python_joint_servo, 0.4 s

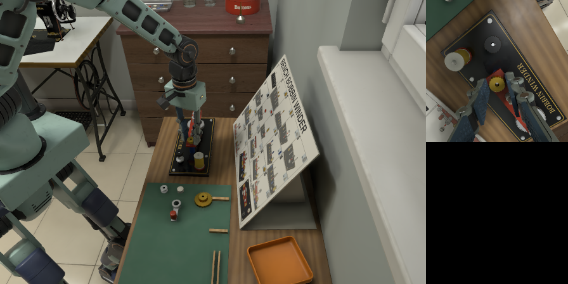R joints -19 34 34 111 -27 43 -23, 344 329 878, 0 0 -100, -100 -3 0, 29. Torso joints 335. Base. Camera 766 -279 1512, -37 65 -67, 89 46 -4
arm.servo_j([-0.336, 0.588, 0.591, 1.941, -0.473, 0.751, -0.397])
arm.gripper.move(0.029)
torso.move(0.335)
base.move(0.000, 0.000, 0.000)

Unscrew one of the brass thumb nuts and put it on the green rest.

arm.servo_j([-0.506, 0.542, 0.373, 1.939, -0.292, 0.714, 0.331])
